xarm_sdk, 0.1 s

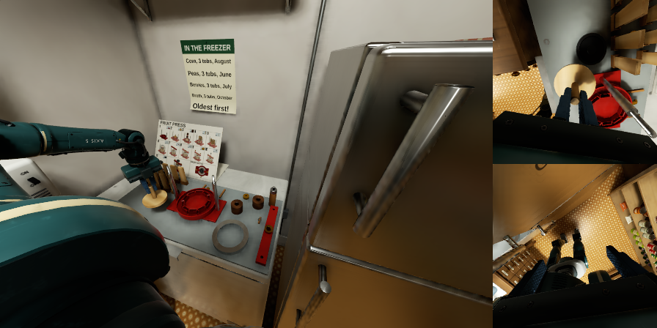R 282 -177 516, 0 0 -100, -9 -100 0, 110. L 291 622 154, 0 0 -100, 99 -11 0, 15. Base. Head 34 34. Camera 102 50 586, 69 47 -55, 56 -83 0
right.set_servo_cartesian([281.8, -176.6, 515.8, -179.8, 0.2, -5.3])
right.set_gripper_position(850)
left.set_servo_cartesian([291.0, 622.4, 154.5, -179.9, -0.2, 83.5])
left.set_gripper_position(114)
base.move(0.0, 0.0, 0.0)
head.move(34.1, 33.6)

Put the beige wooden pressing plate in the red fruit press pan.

right.set_servo_cartesian([282.1, -176.5, 515.8, -179.7, 0.1, -5.3])
left.set_servo_cartesian([327.4, 572.2, 156.5, -179.9, -0.2, 81.0])
left.set_gripper_position(0)
head.move(34.0, 33.6)
